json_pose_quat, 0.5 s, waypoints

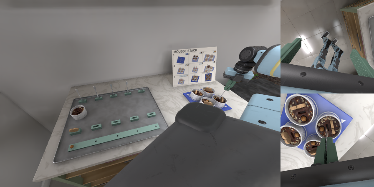R 176 -769 152, 0 -1 -100, -93 -36 0, 2. L 303 332 335, -1 0 -100, 49 -87 -1, 110. Base. Head -39 42. Camera 149 -53 536, 57 -47 -67, -64 -77 0
{"right": {"position": [0.176, -0.769, 0.152], "rotation": [0.003, 0.824, -0.566, 0.004], "gripper": 0.002}, "left": {"position": [0.303, 0.332, 0.335], "rotation": [0.002, -0.967, -0.255, 0.004], "gripper": 0.110}, "base": [0.000, 0.000, 0.000], "head": [-0.689, 0.733]}

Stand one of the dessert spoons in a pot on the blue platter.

{"right": {"position": [0.176, -0.770, 0.146], "rotation": [0.002, 0.824, -0.566, 0.004], "gripper": 0.000}}
